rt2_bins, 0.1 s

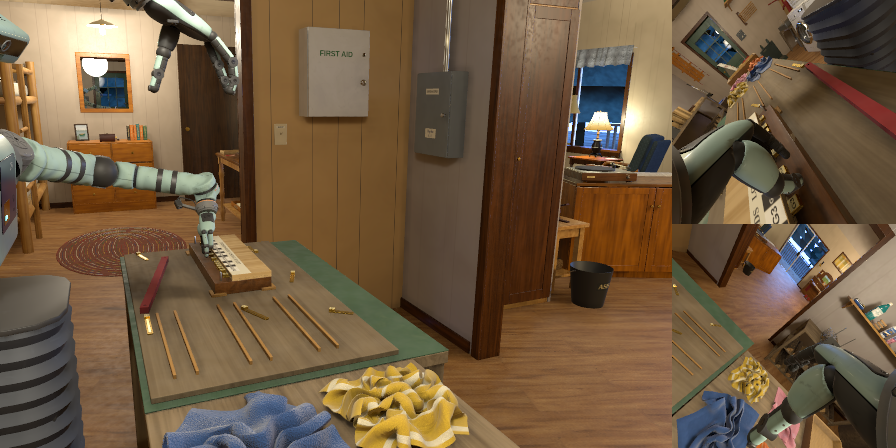R 380 -411 521, 0 0 -100, 100 0 0, 81, tips 13 -10 103, 18 89 104, 3 90 105. L 512 340 71, -6 0 -100, 0 100 0, 14, tips 12 -21 104, 13 -58 105, 6 -37 62. Base. Camera 258 -1178 506, 39 89 -23, 92 -40 1

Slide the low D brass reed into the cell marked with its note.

0 128 128 128 128 128 128 0 128 128 128 128 128 128 128 128 128 118 114 132 128 129 110 212 128 128 128 128 128 128 128 128 128 128 128 128
